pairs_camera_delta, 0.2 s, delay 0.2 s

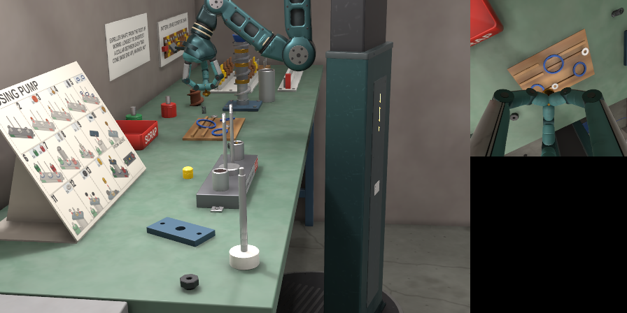R -83 -190 1819, 13 90 42, 88 -30 37, 1, tips 0 -9 136, 8 4 136, -8 5 136. Base. Camera 477, -3 -96 -29

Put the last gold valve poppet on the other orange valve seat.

position x=-46 y=+13 z=-65 rotation rx=-0.1 ry=-11.9 rz=-5.6 grip=-1 thumb thumb_x=+0 thumb_y=+4 thumb_z=-3 index index_x=-6 index_y=-3 index_z=-4 middle middle_x=+6 middle_y=-3 middle_z=-4 | base forward=+0 left=+0 turn_left=+0.0
